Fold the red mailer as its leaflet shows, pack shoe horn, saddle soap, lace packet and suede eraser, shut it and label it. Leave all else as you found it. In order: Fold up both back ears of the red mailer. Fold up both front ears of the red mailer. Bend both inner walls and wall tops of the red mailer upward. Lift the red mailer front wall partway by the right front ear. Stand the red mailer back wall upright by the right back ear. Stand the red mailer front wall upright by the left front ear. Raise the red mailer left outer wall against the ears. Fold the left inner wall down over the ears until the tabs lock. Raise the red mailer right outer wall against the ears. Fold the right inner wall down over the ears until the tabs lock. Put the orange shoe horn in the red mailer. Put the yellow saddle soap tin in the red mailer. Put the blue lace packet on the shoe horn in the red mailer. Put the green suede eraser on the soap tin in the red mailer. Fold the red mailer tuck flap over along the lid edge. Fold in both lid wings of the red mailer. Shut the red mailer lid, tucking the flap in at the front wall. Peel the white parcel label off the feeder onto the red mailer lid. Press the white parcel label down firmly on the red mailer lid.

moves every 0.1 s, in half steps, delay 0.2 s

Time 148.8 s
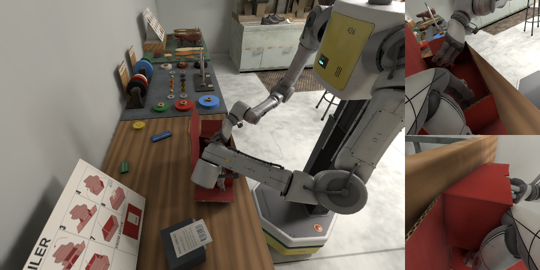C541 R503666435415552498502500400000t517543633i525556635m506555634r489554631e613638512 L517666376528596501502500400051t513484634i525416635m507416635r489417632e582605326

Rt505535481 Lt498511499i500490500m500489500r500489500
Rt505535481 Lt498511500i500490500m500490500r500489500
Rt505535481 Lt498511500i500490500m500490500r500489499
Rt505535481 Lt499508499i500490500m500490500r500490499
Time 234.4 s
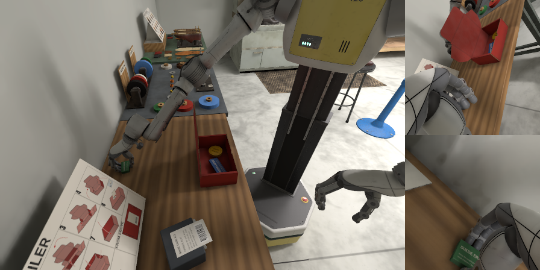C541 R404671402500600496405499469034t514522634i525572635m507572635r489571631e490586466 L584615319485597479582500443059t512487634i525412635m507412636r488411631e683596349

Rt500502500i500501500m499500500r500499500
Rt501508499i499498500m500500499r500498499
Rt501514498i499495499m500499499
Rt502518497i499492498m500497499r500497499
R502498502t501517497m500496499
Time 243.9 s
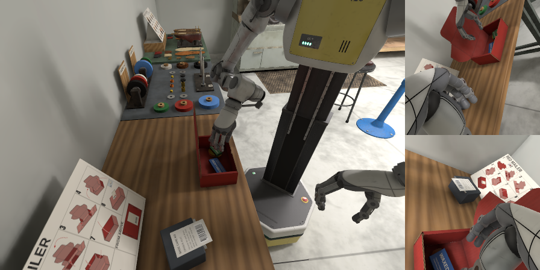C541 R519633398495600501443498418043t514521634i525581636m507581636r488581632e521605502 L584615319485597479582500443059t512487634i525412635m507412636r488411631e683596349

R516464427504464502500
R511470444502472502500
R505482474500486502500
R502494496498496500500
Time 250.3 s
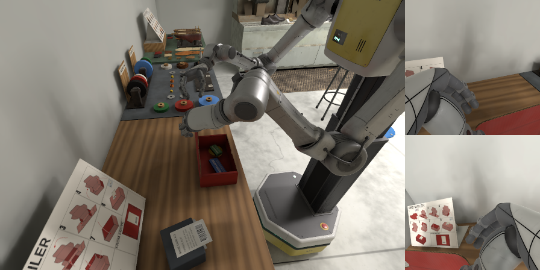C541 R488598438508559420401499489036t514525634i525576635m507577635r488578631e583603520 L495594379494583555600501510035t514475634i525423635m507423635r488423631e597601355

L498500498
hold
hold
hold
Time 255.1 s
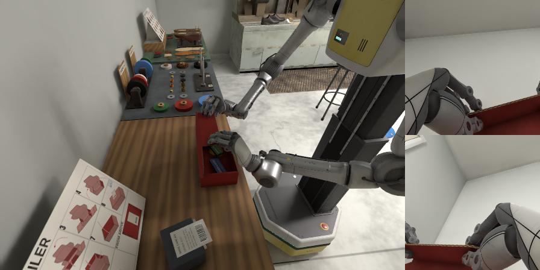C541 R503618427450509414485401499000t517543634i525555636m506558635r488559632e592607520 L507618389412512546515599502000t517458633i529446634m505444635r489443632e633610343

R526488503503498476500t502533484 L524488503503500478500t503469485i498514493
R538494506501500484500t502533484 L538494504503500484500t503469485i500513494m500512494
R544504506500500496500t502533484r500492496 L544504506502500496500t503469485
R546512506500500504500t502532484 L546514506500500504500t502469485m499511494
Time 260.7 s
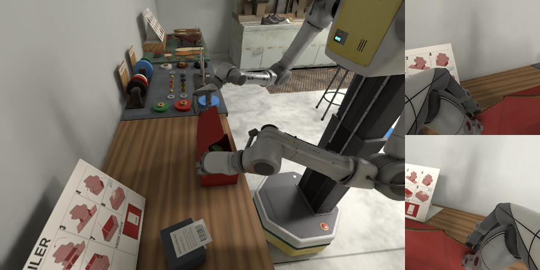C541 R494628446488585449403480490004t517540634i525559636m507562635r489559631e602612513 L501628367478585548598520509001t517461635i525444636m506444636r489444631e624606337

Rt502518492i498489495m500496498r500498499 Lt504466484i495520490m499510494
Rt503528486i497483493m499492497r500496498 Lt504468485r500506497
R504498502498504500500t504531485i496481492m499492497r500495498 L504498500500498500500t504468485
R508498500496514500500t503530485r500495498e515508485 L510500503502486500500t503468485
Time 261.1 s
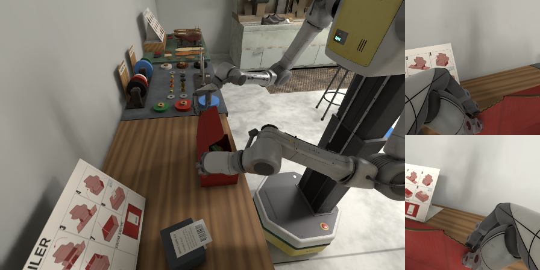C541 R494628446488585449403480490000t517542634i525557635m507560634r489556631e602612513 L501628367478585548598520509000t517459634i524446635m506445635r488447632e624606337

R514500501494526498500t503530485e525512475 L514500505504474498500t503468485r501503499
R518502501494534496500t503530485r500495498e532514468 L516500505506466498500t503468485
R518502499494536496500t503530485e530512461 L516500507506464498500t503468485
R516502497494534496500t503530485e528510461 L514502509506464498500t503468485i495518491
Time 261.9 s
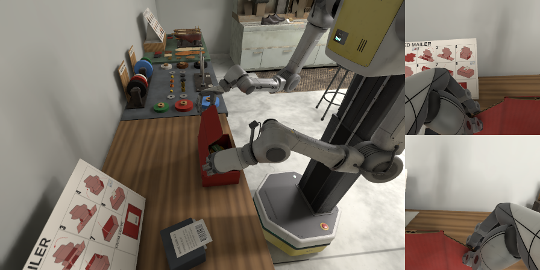C541 R497628446473583450404484525000t517543634i524556635m506557634r489557632e611616503 L505628368464583543589516543000t517459634i526446635m506445635r489448631e630615358

R511500489494534494500t503530485e498500464 L509500514506466494500t503468485e498506544
R511498487496536494500t502530485e492498468 L507498516506466494500t503468485e494504540
R511498487496534494500t502530485e488496469 L505498518504466494500t503468485e490500536
R511498483496530492500t502530485i497481491r501495498e479494473 L505496522504470494500t503468485m500511494e485498523
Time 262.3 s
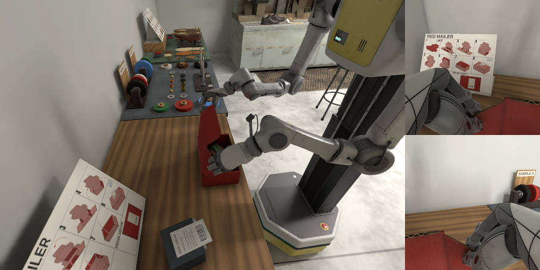C541 R499628445464582455413489548000t517543634i524556635m506557634r488557631e614617496 L507629369457582537576511564000t517459634i527446635m506445635r489448631e632616367

R511496481499522490500t502529486e473492479 L505496524504476492500t503468485i493518491e481498513
R507496484500512492500t502529486r500496498e477494487 Lt503469485i493519491e484498505
R502498492500504496500t502529486i499479490r500498499e486496493 L501498510t503469485m497510495
Rt501529485i500478489e494498498 L502498506500500500500t503469485
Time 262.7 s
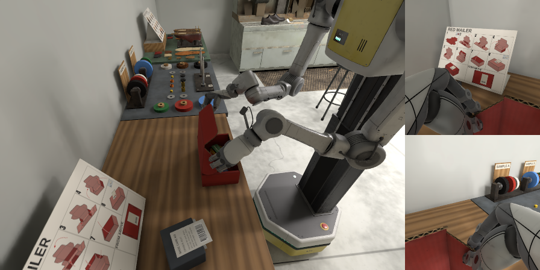C541 R501628442460583462425494566000t518544633i521558636m506557633r489554630e611616491 L507628372453583529561506579000t517458634i527446636m509445635r489449631e630616372

Rt501529485 Lt503469485i494520490
Rt501529486i497478490 Lt503469485
Rt500526488i498481492m500497499r499500500 L502498506t502472487i495518491m499509495
R508498494t499522490i499484493m500498499e492500508 L505498516502500498500t501476490i496516493m500508496r500502499e495500488
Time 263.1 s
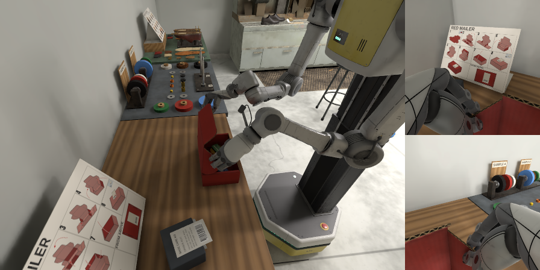C541 R501628442460584463427495568000t518544633i523558636m506557633r489554630e609615490 L508628373454584528559505581000t517458634i526445636m506445635r489449631e630616373

R512498493500498496500t499518492i500485494m500499499r500501500e487498513 L511498529t501479492i496514494m500507496e495498476
R513498485t498516494e481496517 L510496537500500498500t500481493i495513495m500506497r500501500e493496472
R513498473t497513495i499485495m500500501e475494517 L508498540t500483493r500499500e491496474
R520504469498496504500t497513495i499486495m500501501e481496525 L510504539500502502500t500485494i497515494m499503498r501500500e499496472
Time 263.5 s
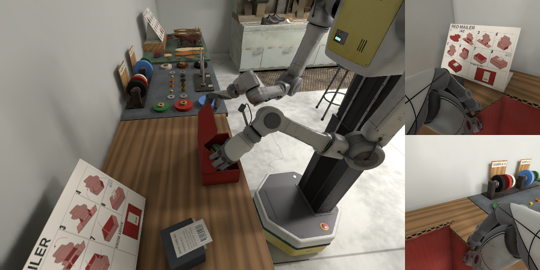C541 R502628442461584463427495568000t518544633i524561637m506557633r488554630e609615492 L509628375454584529558504581000t517459634i528444636m507445635r489450630e630616371

R524510471500496508500t497511496e488498531 L516510535500502508500t500485495i497516494m500501500e514498469
R533518478499496514500t497511496r500501501e500500542 L527520529497504514500t500485495i497516494m500499501e534500462
R541528486499496520500t496510496i499484494e509502553 L537528524497506520500t500485495r499500500e552502461
R544538492499494526500t496511496e519502561 L541538520495506526500t500487496m500502499e571504476
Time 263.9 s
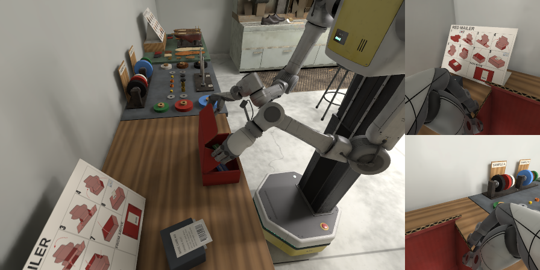C541 R505628438458583464427493568002t517543634i524564637m506557634r489555630e606615497 L511628380451583527556506582001t517460634i525439638m506448634r489451630e631616365

R544546494498494530500t496511496r500499500e529502552 L541546518494504530500t500487496e580504496
R540550494498494532500t496511496 L539552516494504532500t500487496
R536554494500494532500t496511496i499483495e543506518 L535556516492506532500t500486495
R532558492500496530500t496511496 L529558514492506530500t500485495m500501499
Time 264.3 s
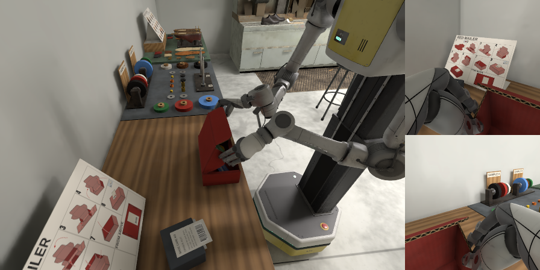C541 R513634438443574464431480569004t517541634i524565637m506558634r489556631e611615507 L519634382437574523553520582002t517461635i524438638m506448634r488451630e645617361

R528558491501496528500t496511496r500499500 L523558513493504526500t500485495
R522554493501496526500t496511496 L519556511495504524500t500486495
R516550495503496522500t496511496 L515552511495504524500t500486495
R510534495501496514500t497512496 L509534510495506514500t500486495
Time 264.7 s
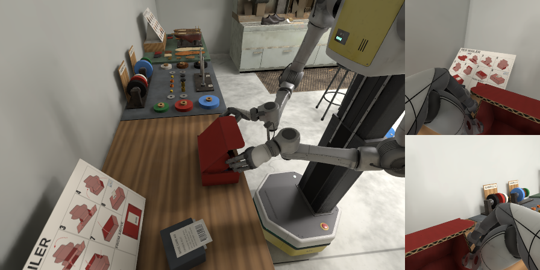C541 R519643439427558465438464570005t517540634i526566638m506558634r489555631e618616510 L525643382421559518546536581002t516461635i524437638m507448634r488451630e656617364

Rt497513496r500499500 L504514508498506504500t499486496
Rt497513496 Lt500485495
Rt497513496 L499502510t500485495
R500500492t498510497i498487496 Lt500489497i499514496
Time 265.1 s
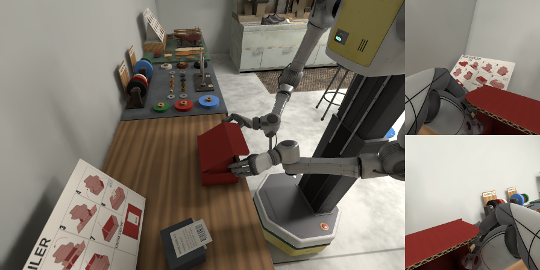C541 R521650439420549466443457570006t517540635i526565638m506558634r489554631e618616510 L527650382415550517541543580002t516462635i524437638m507449633r488450630e655616360

R498492494502496494500t499503499i499495499 L496494508498504494500t500496499i500505499
R494486496503494490500t500499500i500501500r500501500 L494486506499504488500t500501500i499500500
R492482498503496486500m500501500 L492482504501504486500i499500500m500499500r500499500
R494480500505498486500t500499500m500502500r500502500 L494480500501504488500t500501500i499500500m500499500r500498500
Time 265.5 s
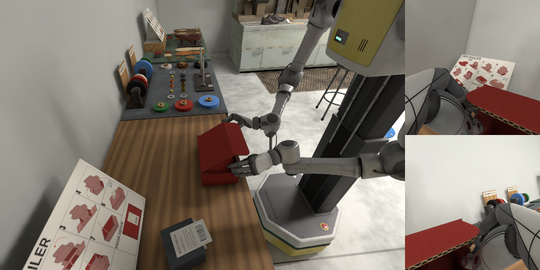C541 R521649439421550465443458570006t517539635i525566638m506558634r489553631e618616510 L527649382415550517542543580003t516462635i525436638m507448633r488450630e655616360

R496478502503498488500t500499500i500499499m500502500r500502500 L494480498501502488500t500501500i500500499m500498500
R498480502503496488500t499497500i500501499m500504500r500504500 L496480496499504488500t500503500i500497499m500496500r500496500e500500500
R514482509509488486500t499494499i499505498m500507500r500509500 L514482495493512484500t499506499i500491499m500490501r500491500e513494477
R529482516515480485500t499492499i499506497m500511501r500515501 L532482492489522479500t499509499i500491497m500487501r500485501
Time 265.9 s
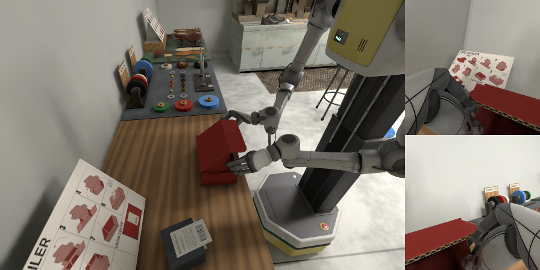C541 R519646439426558465438462569010t516538635i526569638m506559634r489555631e619616510 L525646382420558519547538580007t516464635i524435638m507447634r488449630e657617363

R537480522519474483500t499491500i499506498m500512502r500511500 L541480488487528479500t498511498i501488496m500486501r500484501
R535480524517470483500t498490500i500506499m500512501r500514500 L539480486487530481500t499510499i501494498m500487501
R523484527517468485500t498490500i500507500m500512500r500512500e488476577 L527484479487532483500t499508500i501494500m500488501r500488500
R510486533515468487500t498490500i500508500m500512500r500513500e474470583 L517486473489532483500t499506500i500495500m500489500r500488500
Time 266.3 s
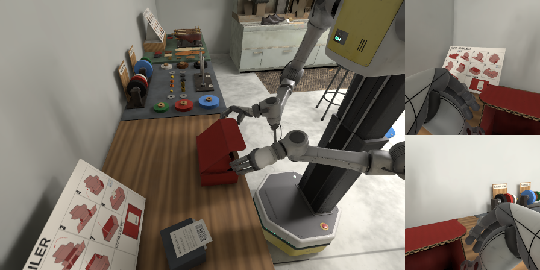C541 R524643441438569462426464557027t515530634i525575635m506571635r489569631e622615519 L530643381432569525562536570027t515473634i524426636m507433634r488434631e662614355

R504486534515468487500t498489499i500509500m500511500r500512500e468464582 L514486471489532483500t499503500i500496500m500493500r500490500
R502486532513468487500t498489499i500510500m500511500r500512500e462460578 L516486471489532483500t500501500
R483478527511472483500t498489500i500511500m500511500r500511500e437454565 L519486479487526485500t500499500
R455472520507478474500t498489500i500511500m500511500r500511500e407450549 L521488489487520485500
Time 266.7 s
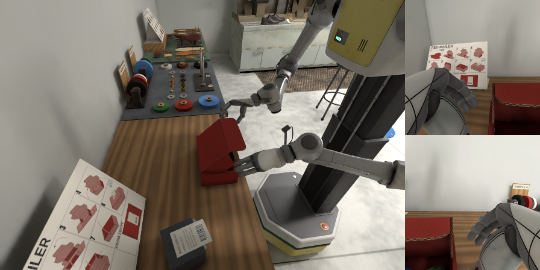C541 R528640447455579458411468534052t513517634i525584635m506586635r489584631e618609535 L535640376448579532580532551046t513481634i524419635m507419635r488419631e660606333

R433466515506482468500t498489500i500511500m500511500r500511500e384440534 L520492497487514485500
R421466512504484466500t499492500i500509500m500508500r500509500e374430528 L518494499487512485500
R417464510504484466500i500505500e373420520 L520494501487510487500
R419464508504484464500m500501500e377414512 L522494501487510487500
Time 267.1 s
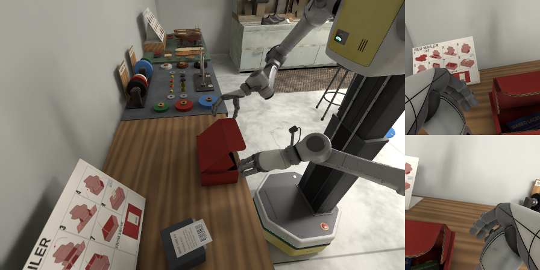C541 R521636452477587457403482516081t511503634i525599635m506600635r489599631e601599546 L540638373461587532590527535046t513481634i524419635m507418635r488418631e654595316

R422464504504486464500e384412498 L524492503487510485500
R424466498504488464500e391414482 L524492503487510485500
R431474476502492464500e400430459 L524490509485510485500
R442482453500496462500 L527492513485510485500
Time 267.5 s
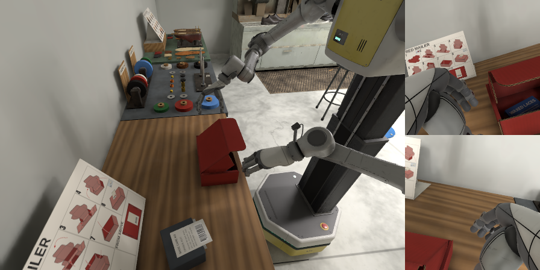C541 R505629453505590458400507504090t510498634i525604635m506604635r489604631e576582549 L544638373472593525594521526046t513481634i524419635m507418635r488418631e649589309

R458492428500502462500 L529490518483508483500
R468500412500506464500 L531490522483508483500
R473504402498508464500 L533490524483508483500
R475504401498508466500 L533490526483506483500
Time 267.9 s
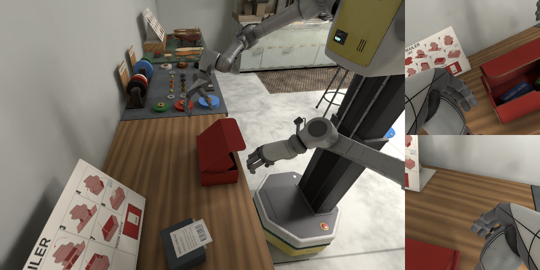C541 R492625444530586458406534501090t510498634i525604635m506604635r489604631e557570537 L550637375484597516598513517046t513481634i524418635m507418635r488418631e644585306

R481508401500506468500 L530490532483506483500
R493516406499506472500 L526490543485506485500e449520527
R514526417499504484500 L515490561490504492500e448532543
R531538434500502496500 L506492578e451544560
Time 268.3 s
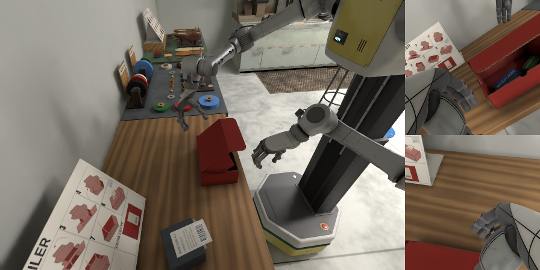C541 R487627423550574455418557504090t510498634i525604635m506604635r489604631e546567511 L557635379496600504599503512046t513481634i524419635m507418635r488418631e637587309

R536544454 L500496586e452548568
R531544472 L494498584e452544570
R523546487 L488502577e455536566
R516544495 L482502571e457528564
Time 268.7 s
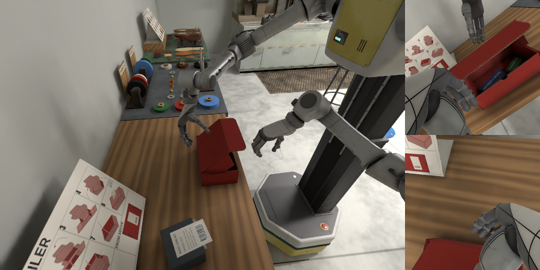C541 R492634408555570454423564505090t510498634i525604635m506604635r489604631e546570496 L559634393500600500599500510046t513481634i524418635m507418635r488418631e627595320

R512542503 L483504567e461524562
R512538503 L485504563e465520556
R508522502 L494502542
R506508502
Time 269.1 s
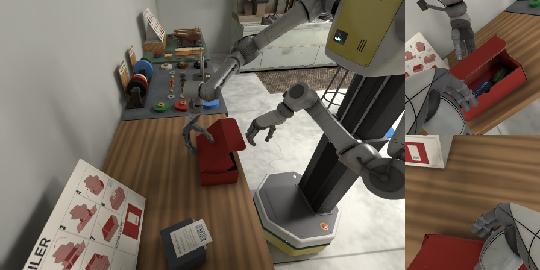C541 R495644406554570454423563505090t510498634i525604635m506604635r489604631e549574493 L555635408500600500600500510046t513481634i524418635m507418635r488418631e619602333

hold
Rt500503500
hold
hold
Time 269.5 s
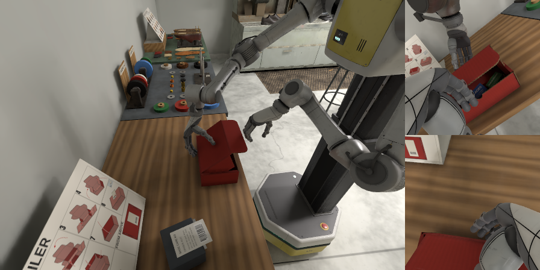C541 R496647406554570454423564505092t510496634i525604635m506604635r489604631e549575492 L554635414500600500600500510046t513481634i524418635m507418635r488418631e616604338

R500502502500500498500t501504501 L484514499
R500504502500500496500 L468528498500498504500
R500504500 L468540496499498516500
R504504500 L474546497496500530500
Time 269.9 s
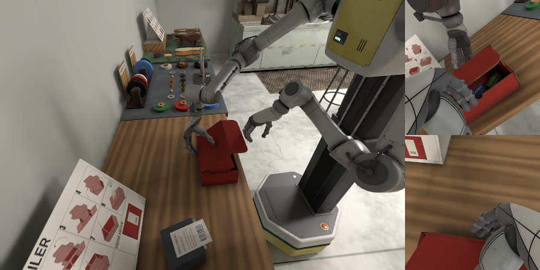C541 R496647406555570454423564505091t510497633i525604635m506604635r489604631e549575492 L553636414500600500600500510046t513481634i524418635m507418635r488418631e616604338

R508504500500500504500 L478548497496500538500m500493501e524504493
R508502500500500508500t501504501 L476546497496500540500m500492501
R508502500500500508500 L472542497496500540500m500491501
R506502500500500508500 L468540496496502538500m500492501
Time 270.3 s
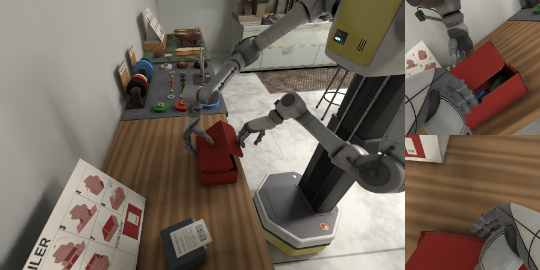C541 R496647406556569454424565506091t510497634i525604635m506604635r489604631e549575491 L547646413483598498598517511043t513481634i524418635m506424634r488418631e620605338

R506502500500500508500 L466534496496502538500
R506504500501500510500 L470526496496500536500m500493501e493504512
R512506501503500520500 L484514499499500524500
R518510501502500532500e518524535 L496504502m500494502
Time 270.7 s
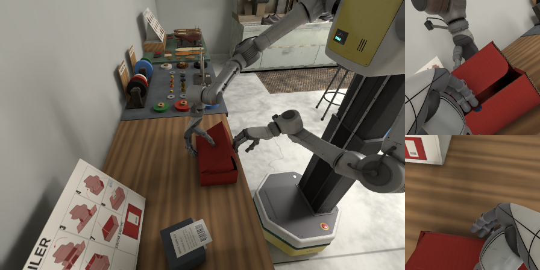C541 R496648406553571454421562505090t510498634i525604635m506604635r489605631e550576493 L539653412456590495589544509045t513481634i524418635m506419635r488418631e623606339

R522512499502500538500t501504500e526532539 L508498502
R524514499502500540500t501505500e532538532 L516494503
R522516497500500542500e537544524 L526492503
R520516497500500542500 L538488504
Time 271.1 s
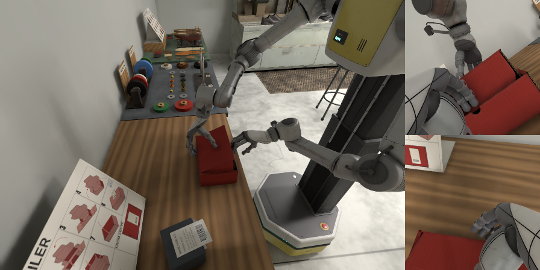C541 R498649406539581456411546506090t510497634i525604635m506604635r489605631e553580499 L537655412447585494584553509046t513481634i524418635m506418636r488418631e623607340

R518516497502500540500 L548484504m500501499
R518514497500500538500t500502500 L550480507m500504499
R514510499499502526500t500501500 L534486504m500505499
hold
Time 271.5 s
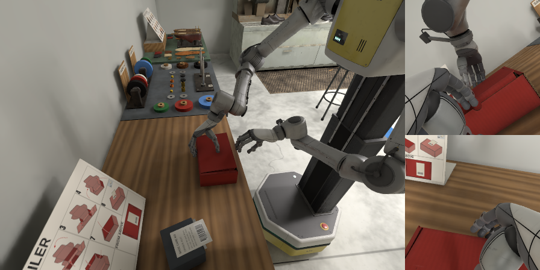C541 R500652406515589457402520507088t510500634i525604635m506604635r489605631e560588503 L544653413447585495584553509048t513481634i524418635m506413636r488418631e627608339

Rt500498500
R502506498500500502500
Rt500497500
hold
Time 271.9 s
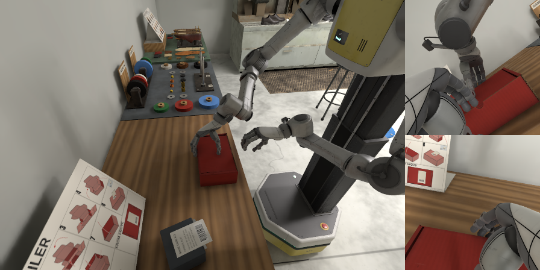C541 R501653406506590457401509507087t511501634i525604635m506604635r489605631e564592504 L548652413447585494584553509046t513481634i524418635m506418635r488418631e630608339

Rt499497500
R504504500t500501501i500499500m500499500r500499500 L502498498i500501500m500501500r500501500
R498482504500500504500t501505500i500495500m500495500r500495500 L512494467t501496501i500504500m500505500r500504500e506484466
R493456510500496506500t501509500i500492500m500492500r500492500 L522488425i500505500m500505500r500505500e520466431
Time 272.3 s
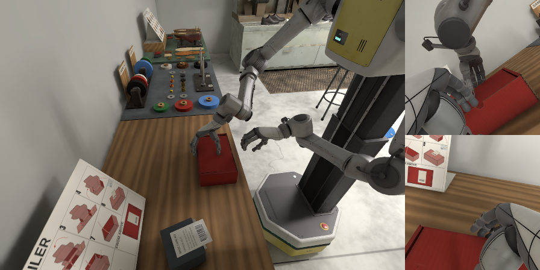C541 R501653406506590457401509507087t510500634i525604635m506604635r489605631e564592504 L548652413447585494584553509046t513481634i524418635m506418635r488418631e630608339

R493450518499488510500t502510500i500490500m500490500r500500501 L513488399498498506500t501496500i500504500m500505500r500505500e522456421
R499468526501478516500t502509500i500490500m500490500r500504500 L491492395497494512500t501495500i500504500m500504500r500505500e515458433
R500486530501470520500t502510500i500490500m500489500 L469496400495490516500t501493498m500502499e503466450
R502494534501466520500t502509500i500489500m500489500 L453500405495488518500t500501500i501500500m500501500r501500500e494474466
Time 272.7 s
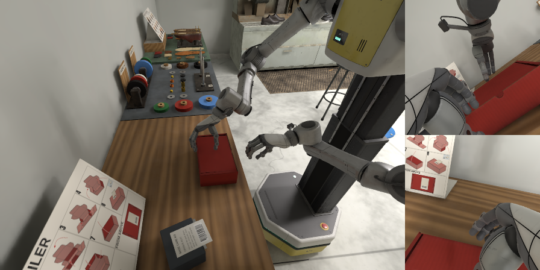C541 R500646408504591458400505501068t512510634i525594635m506595635r489601632e562589508 L550650397445583493583555509036t514476634i524424635m506424635r488423631e633602327

R502498534501466520500t501509500i500489500m500489500 L447500407495488518500t500499500i500501500r501500500e487478473
R502498534501468520500t501509500i500489500m500490500 L447500405493486520500t500491499i500506499m500503500e485480479
R506498530501468520500t501508500i500490500m500490500 L449500405493486520500t500501500i500501500m500501500e483482485
R506498530501468520500t501508500i500495500m500495500 L449500405495486520500t500501500r499500500e481486489
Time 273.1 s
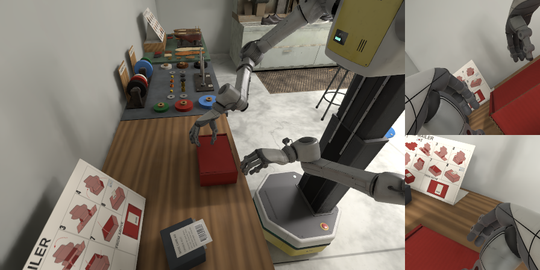C541 R499645415500592460403490477042t514521634i525580635m506580635r489604631e562586519 L540650376436576486574565514031t515473634i525426635m506426635r489425631e633596318

R506498532499468520500t500502500i500496500m500495500 L447500407495488520500t499504501m500499500e478488491
R504500532499468520500t500502500 L447500407493488520500e474492497
R504500532501468520500t500503499i500497499m500499499r500499500 L447500405493486520500e472494501
R504498530501468520500t502519495i499489497m500495498r500497500 L447500407495486520500e470496506
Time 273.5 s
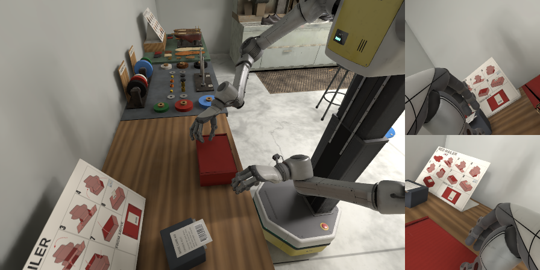C541 R500645421495592460414476455027t515529634i525572635m506572635r489604631e563584528 L528650356428565477563576518029t515472634i525426635m506427635r488425631e629592315

R504498532501468518500t500499500i500500501m500499500 L447502409495488518500
R504498532501468518500t499500500i500500501r500495500 L446506413495488516500
R504500532501470520500t498492502i501505501r500486501 L447516433495492512500
R504500532501470520500r500471500 L450528457498496506500
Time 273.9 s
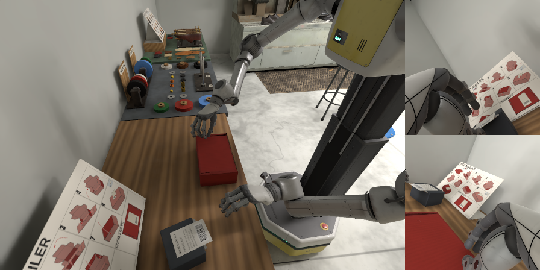C541 R501645428492591460431466437016t516536633i524567635m506569635r489601631e564581535 L515650336422553468550584520030t515473634i525426635m506427635r488425631e623591316

R506500532501468520500i500502500 L467522482
R504498532499468520500 L488508495
R504498532499468518500
R506498532501468518500 L504498500
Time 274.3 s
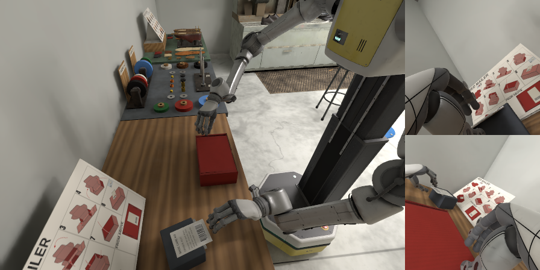C541 R501645434487590459453458423022t515531634i525570635m506570635r489573631e566580539 L506654328420550465546587520030t515473634i525426635m506427635r488425631e615593322

R504498530503468520500
R502500530501470520500
R503498522499478512500
hold
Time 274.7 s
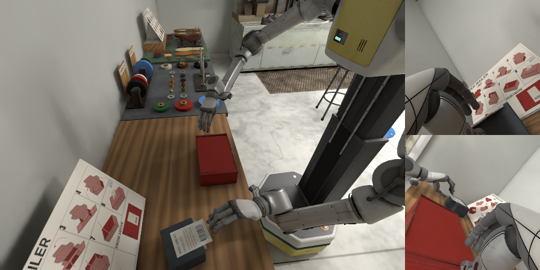C541 R502645440484588456478454414023t515531634i525570635m506570635r489572631e567579542 L507654327421550465546587520030t515473634i525426635m506427635r488425631e615593322

hold
hold
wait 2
L484500493
L469500486
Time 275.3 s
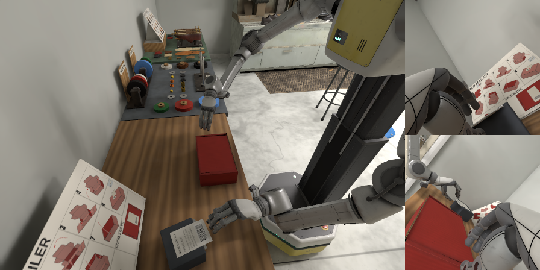C541 R502645442484588455486453413023t515531634i525570635m506570635r489572631e567578543 L507654327421550465546587520030t515473634i525426635m506427635r488425631e615593322

L461500482
L465502484
L478498491
L494498498
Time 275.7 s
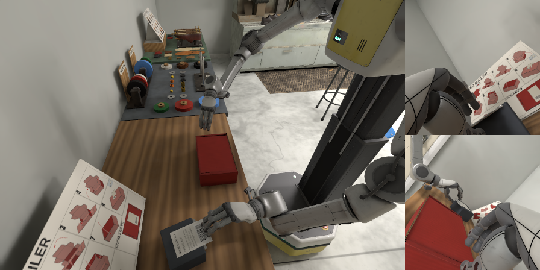C541 R502645442484588455486453413023t515531634i525570635m506570635r489572631e567578542 L501655325421550465546587520030t515473634i525426635m506427635r488425631e611593325

hold
hold
hold
hold
